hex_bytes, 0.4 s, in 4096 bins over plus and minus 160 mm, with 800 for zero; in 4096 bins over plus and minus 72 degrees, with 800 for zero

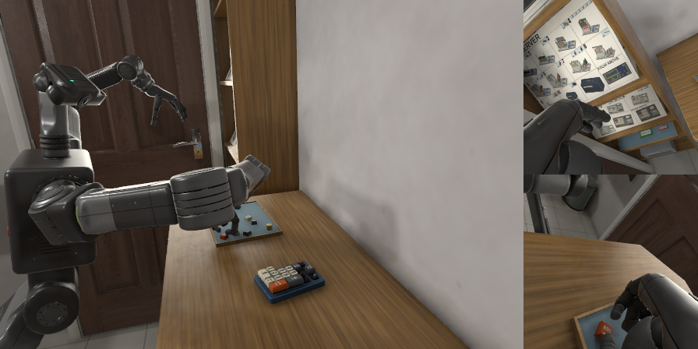R -131 430 845, 0 100 0, -84 0 54, 8, tips 17 30 107, 18 64 108, 6 44 74, -10 40 66, -21 39 59. L -354 141 1215, 0 100 0, -87 0 -49, 96, tips 15 12 123, 21 -106 124, 4 -106 125, -13 -107 122, -28 -104 102. Base. Camera 451, -1 29 96, 100 5 0

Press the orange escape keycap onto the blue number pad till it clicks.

8057F686E800800800EB180080D8008007E87FD800800800800800800800800800800800800800800800000800800800800800800800800800800800800800800800800800800
